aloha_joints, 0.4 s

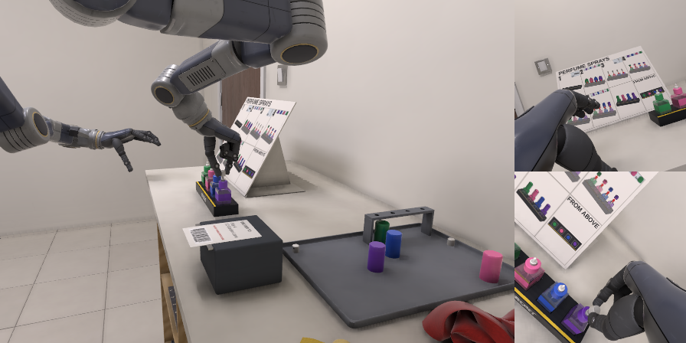R joints 35 81 -113 108 37 -89 119, 473 -169 947, 5 -2 -100, 82 -56 6, 2, tips 15 33 125, 17 56 125, 7 45 63, -10 43 56, -22 42 51. L joints 16 43 25 35 65 -91 -84, 604 199 929, 16 -73 -66, -57 48 -66, 96, tips 15 12 123, 21 -106 124, 4 -106 125, -13 -107 122, -28 -104 102. Torso joints 655. Base. Camera -263 -584 1149, 89 39 -24, 41 -91 1
[0.282, 0.749, 0.444, 0.609, 1.128, -1.582, -1.474, 1.00, 0.015, 0.012, 0.123, 0.021, -0.106, 0.124, 0.004, -0.106, 0.125, -0.013, -0.107, 0.122, -0.028, -0.104, 0.102, 0.611, 1.422, -1.971, 1.888, 0.641, -1.549, 2.075, 0.02, 0.015, 0.033, 0.125, 0.017, 0.056, 0.125, 0.007, 0.045, 0.063, -0.010, 0.043, 0.056, -0.022, 0.042, 0.051, 0.655, 0.000, 0.000, 0.000]

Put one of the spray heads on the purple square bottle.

[0.282, 0.749, 0.444, 0.610, 1.127, -1.582, -1.473, 1.00, 0.015, 0.012, 0.123, 0.021, -0.106, 0.124, 0.004, -0.106, 0.125, -0.013, -0.107, 0.122, -0.028, -0.104, 0.102, 0.611, 1.422, -1.972, 1.887, 0.640, -1.548, 2.075, 0.02, 0.015, 0.032, 0.125, 0.017, 0.057, 0.126, 0.006, 0.045, 0.063, -0.010, 0.043, 0.055, -0.021, 0.041, 0.051, 0.655, 0.000, 0.000, 0.000]
